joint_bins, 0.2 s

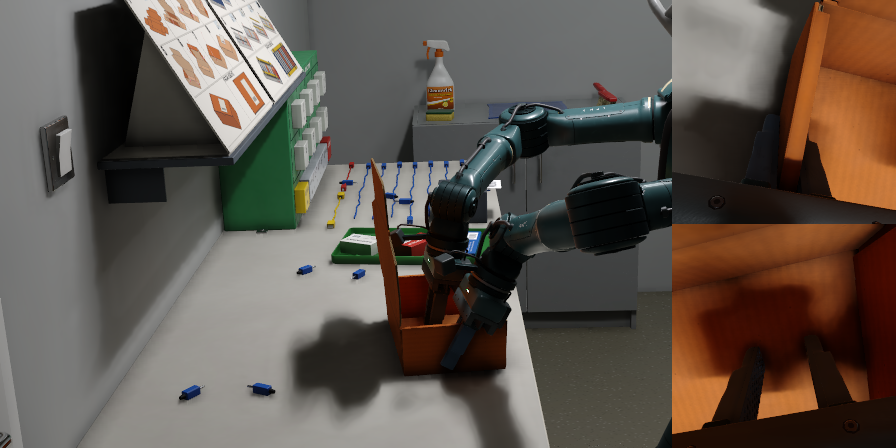R joints 86 11 -100 79 79 -73 60, 518 5 16, 19 4 -98, 19 -98 0, 35. L joints 94 40 -114 114 52 -70 95, 490 170 24, 49 9 -87, 17 -98 -1, 10. Torso joints 377. Base. Camera 456 1658 667, 12 -95 -28, -99 -11 -6

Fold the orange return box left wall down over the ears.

128 128 128 128 128 128 128 80 128 127 128 127 127 128 128 50 128 128 128 128
